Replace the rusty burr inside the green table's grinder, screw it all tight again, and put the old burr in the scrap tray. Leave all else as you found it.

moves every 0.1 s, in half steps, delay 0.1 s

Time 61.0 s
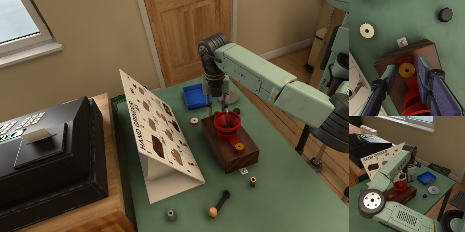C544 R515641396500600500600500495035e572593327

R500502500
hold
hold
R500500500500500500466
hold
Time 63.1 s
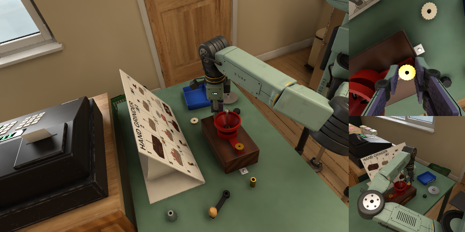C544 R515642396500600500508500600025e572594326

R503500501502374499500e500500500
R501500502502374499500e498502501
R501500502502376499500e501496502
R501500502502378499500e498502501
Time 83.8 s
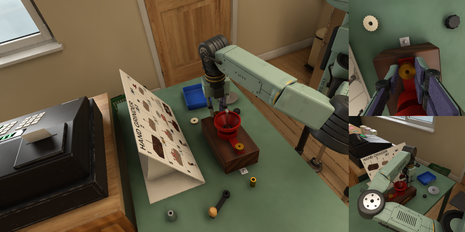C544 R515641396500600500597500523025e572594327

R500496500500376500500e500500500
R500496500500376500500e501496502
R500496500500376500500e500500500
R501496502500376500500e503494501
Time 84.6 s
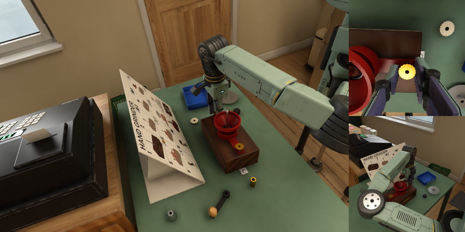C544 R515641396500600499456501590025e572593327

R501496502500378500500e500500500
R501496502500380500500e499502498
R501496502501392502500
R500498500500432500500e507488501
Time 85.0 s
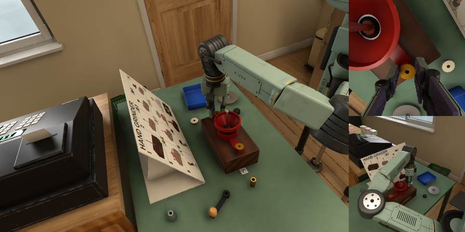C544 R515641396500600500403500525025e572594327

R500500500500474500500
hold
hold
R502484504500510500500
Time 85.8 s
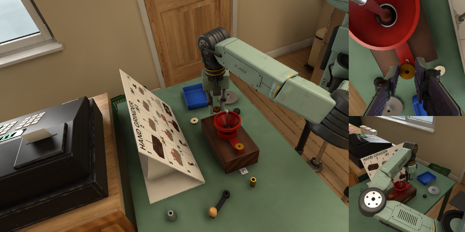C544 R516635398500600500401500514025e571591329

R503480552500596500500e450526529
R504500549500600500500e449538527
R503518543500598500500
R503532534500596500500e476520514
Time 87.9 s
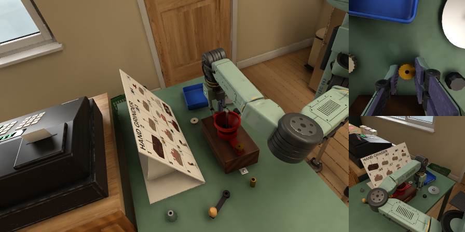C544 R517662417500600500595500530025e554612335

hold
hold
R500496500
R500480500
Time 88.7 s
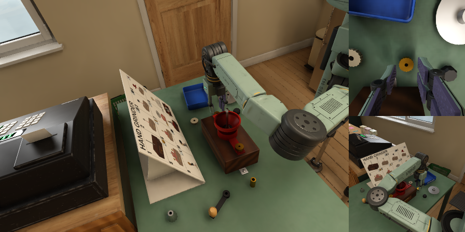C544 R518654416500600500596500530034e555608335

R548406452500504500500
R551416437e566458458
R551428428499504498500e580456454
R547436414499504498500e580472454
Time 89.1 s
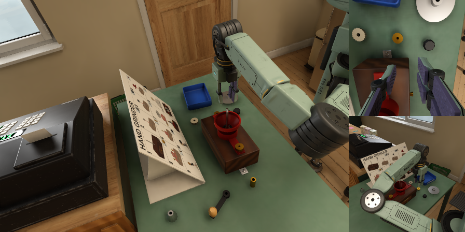C544 R527635407499600500596501528034e566599329

R540444405499504498500e588480452
R525460396499504498500e592486455
R512472387499504498500e594486460
R494492387499504498500e580498467
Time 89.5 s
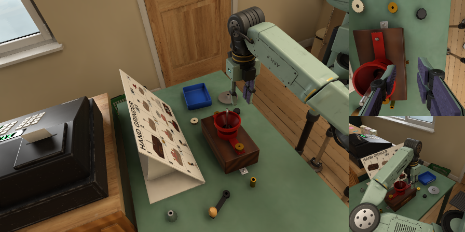C544 R535623387499600500597501525034e584594318

R480510387499504498500e568500475
R468538398e553508481
R466562417497502499500e529524481
R470578443498502501500e511540481
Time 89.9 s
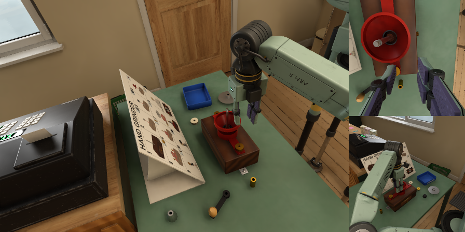C544 R532624365500600501598500522034e599595313

R480580468498502501500
R492564488
R496540497
R500520500
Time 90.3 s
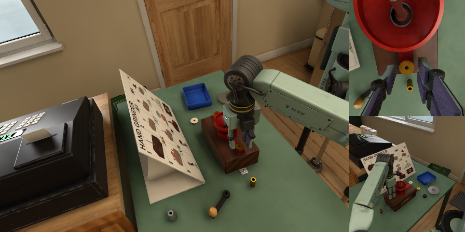C544 R528639357500600500598500521034e600603309

R500508500
hold
hold
R498500501500500500466
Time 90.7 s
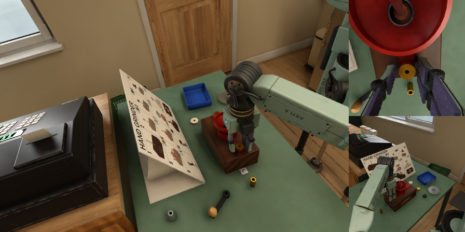C544 R528642357500600500598500521034e601604309

hold
R500500500
hold
hold
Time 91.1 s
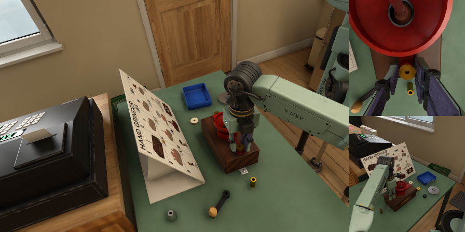C544 R528642357500600500598500521026e601604309

hold
hold
hold
R500498500500494500500
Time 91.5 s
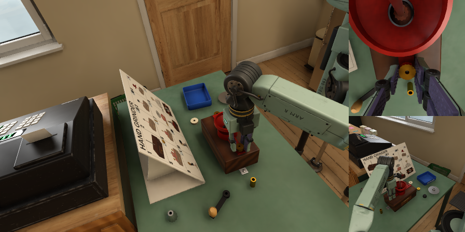C544 R528642357500600500598500521025e601604309

R500498500500464500500
R500498500500426500500
R500498500500398500500
R500498500500384500500
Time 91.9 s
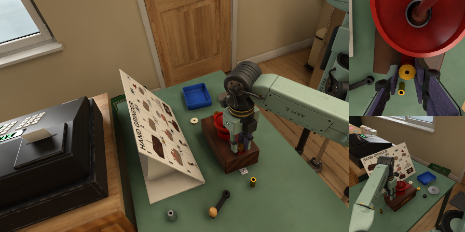C544 R528642357500600500584500554025e602601309

R500498500500378500500e513470509
R500498500501376502500e510482506
R500498500501376502500e504498500
R500498500500374500500e499504498
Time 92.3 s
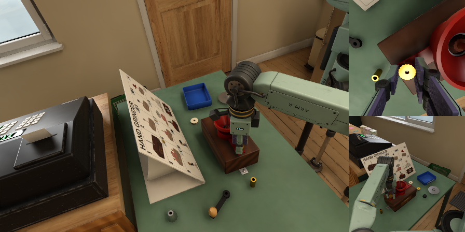C544 R528642357500600500513500599025e605594312

R501498502500374500500e500498500
R501498502500374500500e500500500
R501498502500378500500e499504498
R501498502500378500500e502500499
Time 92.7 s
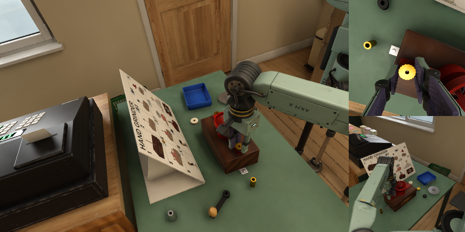C544 R528642357500600500430500571025e605594312

R500498500501378502500e502500499
R500498500501376502500e506490504
R500498500501386502500e503498501
R500498500501406502500e503498501
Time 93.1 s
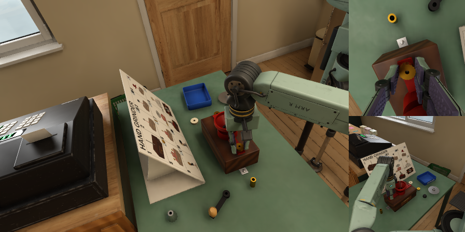C544 R528642357500600500400500492025e605593312

R500498500500442500500
hold
hold
hold
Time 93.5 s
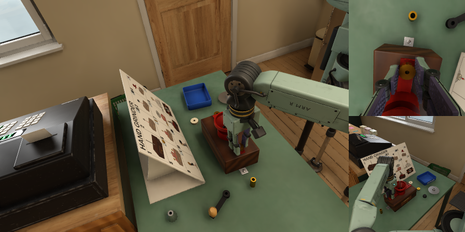C544 R528642357500600500409500459025e605592312

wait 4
R500498500500500500514
R500498500500500500509
hold
hold
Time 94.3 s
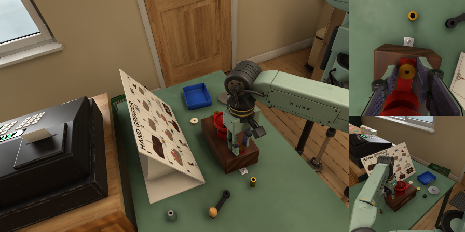C544 R528642357500600500409500458034e605592312

R500500500500526500500
R500500500500572500500
R502500499500608500500e480552483
R501500497500622500500
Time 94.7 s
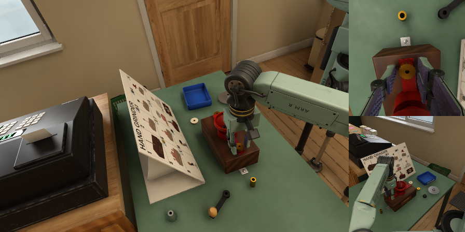C544 R528642357500600500400500491034e604595311

R499500498500624500500e489528492
R500500500500624500500e497504499
R500500500500624500500e500498500
R500500500500622500500e503496501
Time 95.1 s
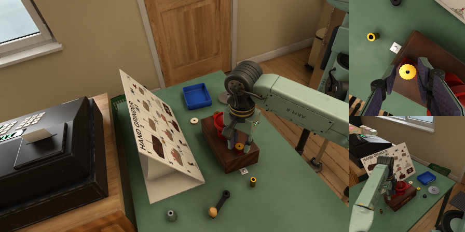C544 R528641357500600500430500572034e602602309

R500500500500622500500e498502501
R500500500498624501500e503496501
R498500501500626500500e499502498
R500500500500624500500e500498500
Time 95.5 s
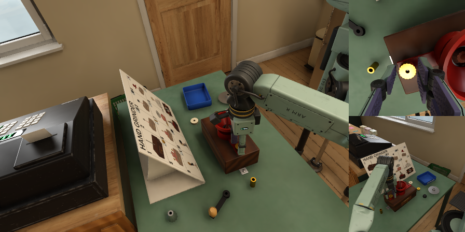C544 R528642356500600500512500599034e602602309

R500500500500624500500e503496501
R500500500500624500500e500502500
R500500500500620500500e500500500
R498500501500624500500e499504498
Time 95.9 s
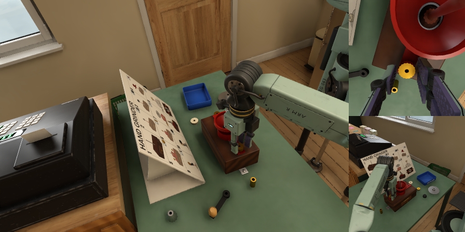C544 R528642357500600500585500553034e602602309

R500500500500624500500e503496501
R500500500500624500500e496510497
R500500500500622500500e499504498
R500500500500624500500e499504498
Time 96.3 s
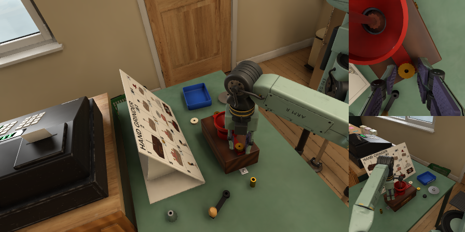C544 R528641357500600500594500467034e602602309

R500500500498624501500e500500500
R500500500500626500500e503496501
R501500502500622500500e498502501
R501500502500624500500e495510498
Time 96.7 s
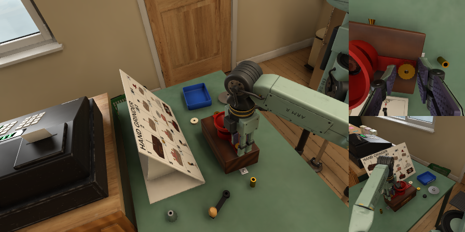C544 R528642357500600500534500406034e601602309

R499500503500598500500e498498501
R498500501500546500500
hold
R500500500500500500500
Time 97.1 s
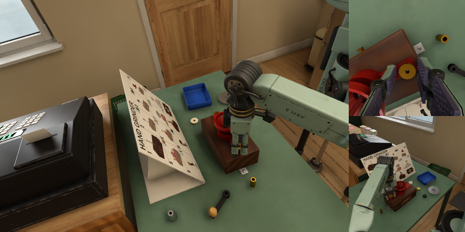C544 R528642357500600500479500402034e601602309

hold
hold
hold
R500502500
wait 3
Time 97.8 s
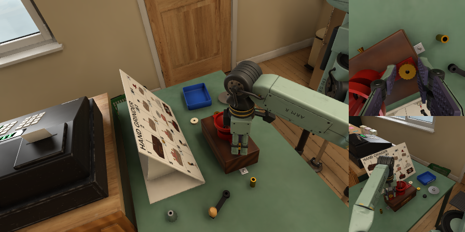C544 R528642357500600500480500402034e601603309

R500500500500500500466
hold
hold
hold
hold
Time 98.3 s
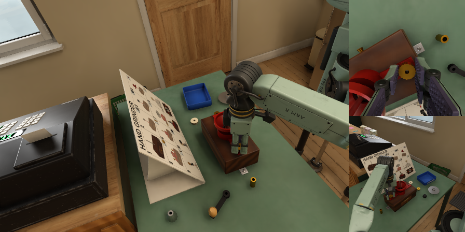C544 R528642357500600500480500402026e601603309

hold
hold
hold
R501500502500474500500
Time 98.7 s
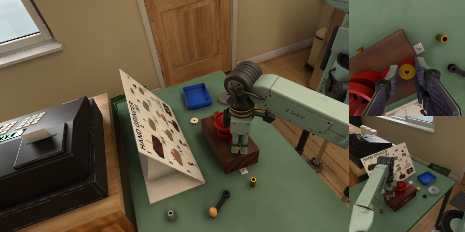C544 R528642357500600500480500402025e601603309

R501500502500428500500
R501500502500392500500e522448514
R501500502500380500500e520452514
R501500502500376500500e511474508
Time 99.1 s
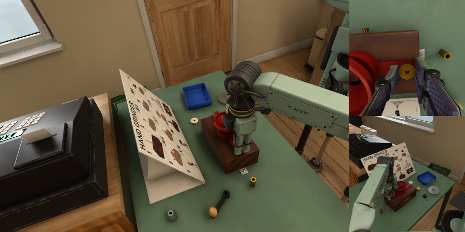C544 R528642357500600500534500406025e604597310

R501500502500376500500e501496502
R501500502502374499500e501498502
R501500502502376499500e500502500
R501500502500376500500e500500500
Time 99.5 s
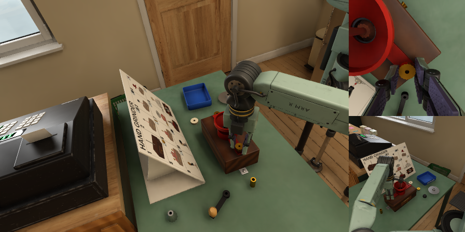C544 R528642357500600500594500467025e605594312

R501500502500374500500e500498500
R501500502500376500500e499504498
R501500502501376502500e502502499
R501500502501376502500e503498501
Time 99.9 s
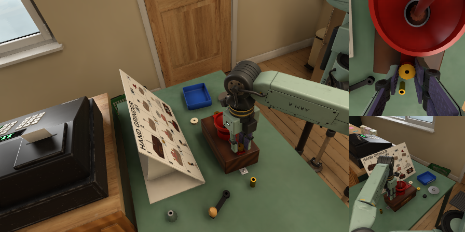C544 R528642357500600500584500554025e605594312

R501500502501378502500e499504498
R501500502500378500500e500500500
R501500502500374500500e500498500
R501500502500374500500e499504498
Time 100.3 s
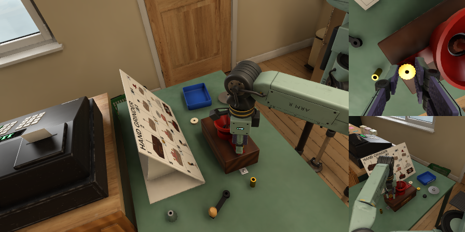C544 R528642357500600500511500599025e605594312

R501500502501378502500e503498501
R501500502501376502500e502502499
R501500502500376500500e498508496
R501500502502376499500e500498500
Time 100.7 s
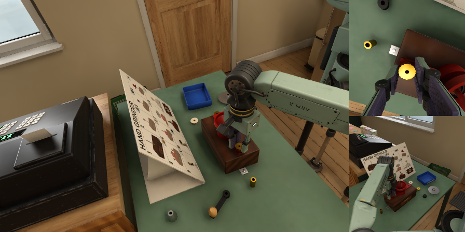C544 R528642357500600499430500571025e605594312

R501500502503376501500e502502499
R500500500501376502500e504494503
R500500500500376500500e501498502
R500500500500404500500
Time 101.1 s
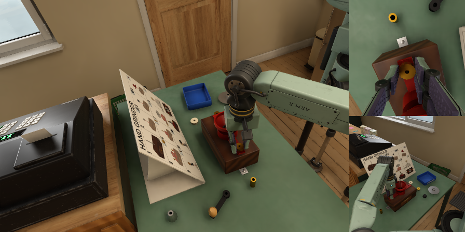C544 R528642357500600500400500490025e605593312

R500500500500450500500
hold
hold
R501500502500500500515
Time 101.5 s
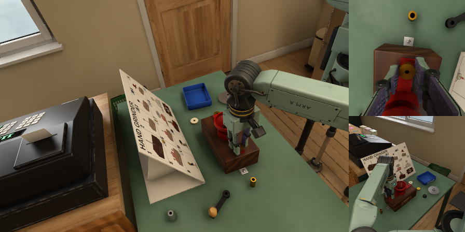C544 R528642357500600500409500459025e606591313

R500500500500500500509
R500500500
hold
R500500500500508500500e497512495
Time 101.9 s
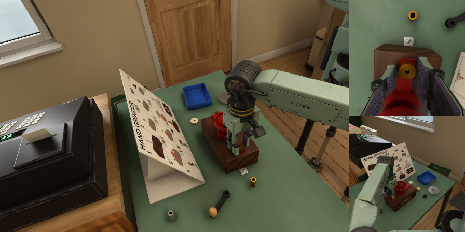C544 R528642357500600500409500459034e606591313

R500500500500548500500
R501500497500594500500
R501500497500618500500
R499500498500622500500
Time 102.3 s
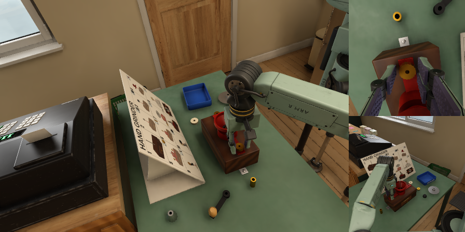C544 R528642357500600500400500501034e604597311

R500500500500626500500e488522495
R500500500500622500500e500500500
R500500500498622501500e500500500
R500500500500624500500e500498500
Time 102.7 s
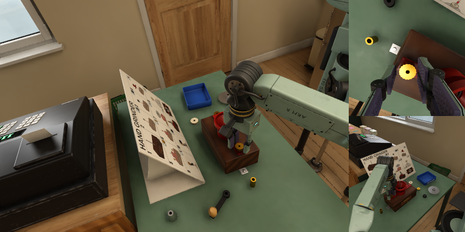C544 R528641357500600500439500579034e602602309

R500500500500624500500e499504498
R500500500500624500500e503496501
R500502500500622500500e501496502
R500500500498622501500e500500500
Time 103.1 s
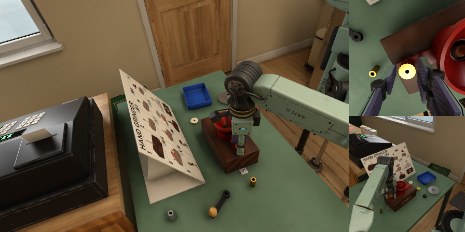C544 R528642357500600500523500597034e602602309

R500500500500626500500e500498500
R500500500500622500500e497504499
R500500500500624500500e501496502
R498500501500622500500e500500500
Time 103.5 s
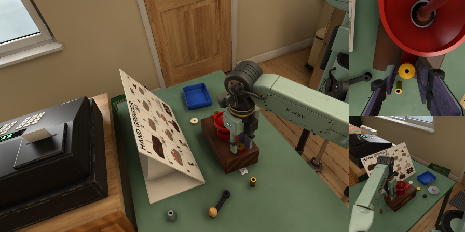C544 R528642357500600500590500543034e602602309

R500500500500624500500e500500500
R500500500500624500500e502500499
R500500500500622500500e500500500
R500500500500626500500e501496502
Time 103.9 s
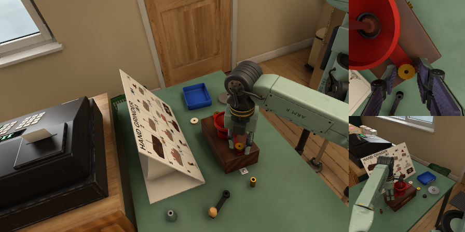C544 R528642357500600500590500457034e602602309

R500500500500622500500e500500500
R500500500500622500500e500498500
R499500503500626500500
R499500503500616500500e486530494
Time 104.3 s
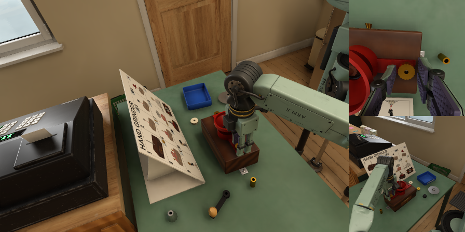C544 R528642357500600500524500403034e602602309

R501500502500574500500
R500500500498528501500
hold
R500500500
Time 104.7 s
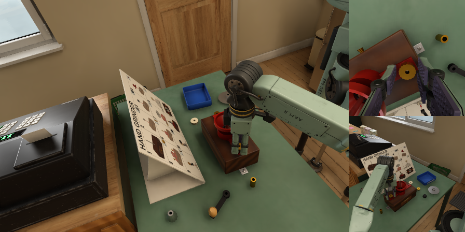C544 R528642357500600500479500402034e600606308

R500500500500498500466
hold
hold
hold
hold
